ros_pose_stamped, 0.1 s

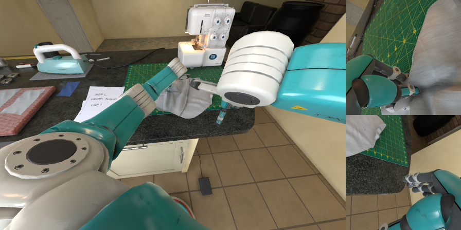R 323 66 1061, 0 0 -100, 100 0 0, 63, tips 10 -8 81, 14 69 82, 3 70 83, -8 70 80, -19 69 68. L 442 358 917, -5 2 -100, -37 -93 0, 0, tips 11 -26 83, 15 -35 83, 2 -31 84, -9 -28 80, -18 -30 72. Camera 98 50 1273, 50 40 -77, 62 -78 0
right_pose: {position: {x: 0.3229, y: 0.0661, z: 1.0610}, orientation: {x: -0.706, y: -0.708, z: 0.002, w: 0.000}}
right_gripper: {position: 0.0634}
right_thumb: {thumb_x: 0.0098, thumb_y: -0.0076, thumb_z: 0.0813}
right_index: {index_x: 0.0139, index_y: 0.0694, index_z: 0.0821}
right_middle: {middle_x: 0.0026, middle_y: 0.0698, middle_z: 0.0827}
right_ring: {ring_x: -0.0083, ring_y: 0.0701, ring_z: 0.0803}
right_little: {little_x: -0.0186, little_y: 0.0686, little_z: 0.0676}
left_pose: {position: {x: 0.4423, y: 0.3583, z: 0.9171}, orientation: {x: -0.982, y: 0.186, z: 0.029, w: 0.007}}
left_gripper: {position: 0.0000}
left_thumb: {thumb_x: 0.0111, thumb_y: -0.0255, thumb_z: 0.0835}
left_index: {index_x: 0.0150, index_y: -0.0346, index_z: 0.0834}
left_middle: {middle_x: 0.0020, middle_y: -0.0312, middle_z: 0.0843}
left_ring: {ring_x: -0.0085, ring_y: -0.0284, ring_z: 0.0798}
left_little: {little_x: -0.0176, little_y: -0.0299, little_z: 0.0724}

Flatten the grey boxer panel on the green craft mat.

right_pose: {position: {x: 0.3231, y: 0.0660, z: 1.0610}, orientation: {x: -0.706, y: -0.708, z: 0.001, w: 0.001}}
left_pose: {position: {x: 0.4427, y: 0.3593, z: 0.9188}, orientation: {x: -0.982, y: 0.186, z: 0.029, w: 0.007}}
left_gripper: {position: 0.0005}
left_thumb: {thumb_x: 0.0188, thumb_y: -0.0707, thumb_z: 0.0458}
left_index: {index_x: 0.0099, index_y: -0.0076, index_z: 0.0654}
left_middle: {middle_x: 0.0051, middle_y: -0.0154, middle_z: 0.0729}
left_ring: {ring_x: -0.0084, ring_y: -0.0287, ring_z: 0.0798}
left_little: {little_x: -0.0180, little_y: -0.0305, little_z: 0.0723}
